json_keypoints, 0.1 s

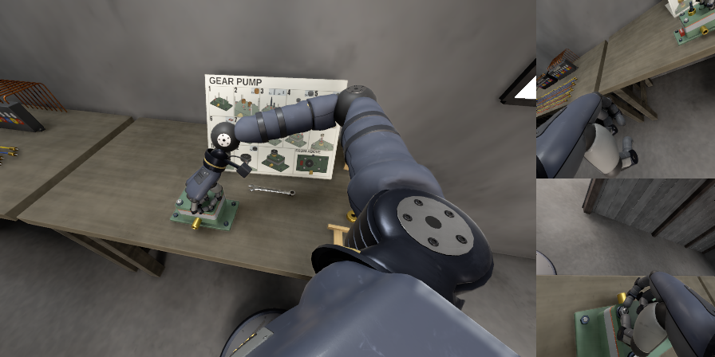R 453 -129 946, 0 0 -100, 3 100 0, 3, tips 14 33 107, 19 58 109, 6 45 63, -10 43 56, -22 42 51. L 401 400 1099, 0 0 -100, -87 50 0, 9, tips 18 -30 107, 18 -64 107, 7 -43 74, -10 -40 66, -22 -39 60. Base. Head -42 48. Camera 108 -52 1418, 50 -45 -74, -67 -74 0
{"right": {"points": [453.5, -129.0, 1066.0, 453.0, -140.9, 946.1, 453.7, -118.1, 946.0], "thumb": [14.5, 33.5, 107.2], "index": [19.0, 57.8, 109.1], "middle": [6.4, 44.8, 62.7], "ring": [-10.5, 42.7, 55.9], "little": [-21.8, 41.7, 51.1]}, "left": {"points": [400.7, 399.6, 1219.4, 388.1, 407.1, 1099.4, 413.0, 392.7, 1099.3], "thumb": [17.6, -30.2, 106.6], "index": [17.6, -64.5, 107.4], "middle": [6.7, -43.3, 74.5], "ring": [-10.1, -40.0, 66.1], "little": [-21.5, -39.2, 59.9]}, "base": [0.0, 0.0, 0.000], "head": [-0.732, 0.838]}

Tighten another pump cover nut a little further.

{"right": {"points": [454.2, -129.8, 1064.8, 453.6, -144.0, 944.9, 454.6, -116.3, 944.8], "thumb": [14.6, 29.4, 107.7], "index": [18.6, 61.5, 109.0], "middle": [6.4, 44.8, 62.6], "ring": [-10.2, 42.6, 55.9], "little": [-21.4, 41.7, 51.2]}, "left": {"points": [401.2, 399.3, 1219.3, 388.4, 406.9, 1099.4, 413.5, 392.4, 1099.3], "thumb": [17.5, -30.1, 106.6], "index": [17.4, -64.4, 107.3], "middle": [6.7, -43.3, 74.6], "ring": [-10.2, -40.1, 65.7], "little": [-21.4, -39.2, 59.9]}}
